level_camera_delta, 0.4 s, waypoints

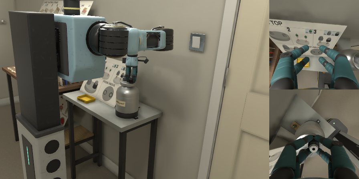R -2 365 1258, 0 100 -1, -14 -1 -99, 3, tips 19 -10 129, 19 9 130, -19 8 129, -19 -10 130. L -179 272 1462, 35 85 40, 74 0 -67, 26, tips 19 21 131, 19 -21 131, -19 -21 131, -19 21 131. Base. Camera 588, 1 32 95, 100 -4 0

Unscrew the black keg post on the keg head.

R501500500500493500513t499496501i500507501m500509502r500492501 L500500500500500500501t500500500i500500500m500500500r500500500 B500500500
